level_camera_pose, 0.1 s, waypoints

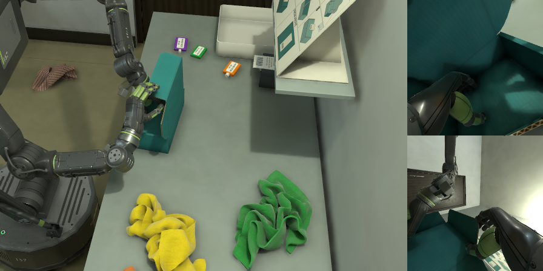R -100 1004 1067, 72 6 69, -39 -79 48, 47, tips 15 17 124, 21 79 125, 4 78 125, -13 78 121, -28 80 109. L -106 1212 1196, 1 100 1, -98 0 21, 64, tips 14 -6 124, 21 -86 125, 4 -85 125, -12 -86 121, -27 -84 111. Base. Camera 2028, 3 74 68, 100 -4 0
R475751517572506569461421548047t500500500i500500500m500500500r500500500l500500500 L473803549501600501402500521064t500500500i500500500m500500500r500500500l500500500 B500500500

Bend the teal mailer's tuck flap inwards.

R476751517572506569461421548046i500498500 L474803549501600501402500521061t501497501i500499500m501500500r500501500l499497499 B500500499
